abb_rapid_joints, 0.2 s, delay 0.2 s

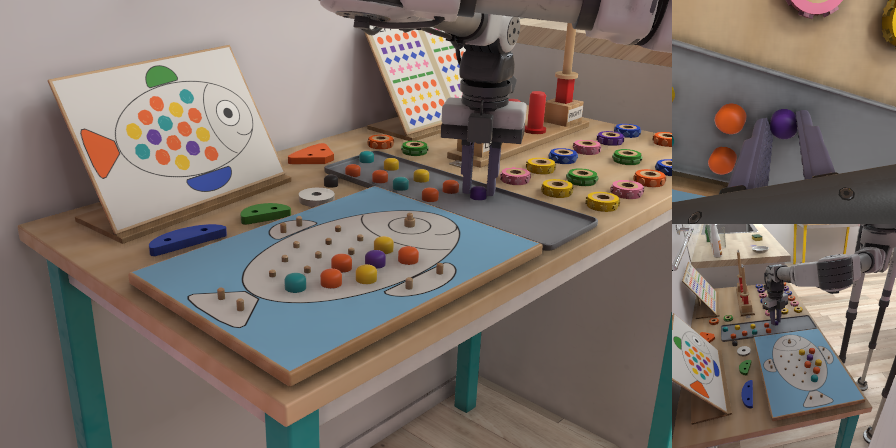R joints -25 98 106 125 93 73 -19, 558 -223 793, 0 0 -100, -99 -17 0, 23. Torso joints 605. Base. Camera 254 837 1200, 41 -82 -40, -89 -45 -1
MoveAbsJ [-25.4,97.6,105.5,125.3,92.9,72.7,-19.2], vmax, fine, tool0;
g_MoveTo 22.8;
Set_torso [604.7];
Set_base [0.0,0.0,0.0];

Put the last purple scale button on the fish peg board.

MoveAbsJ [-29.9,100.9,100.9,127.4,87.9,74.6,-16.0], vmax, fine, tool0;
g_MoveTo 0.0;
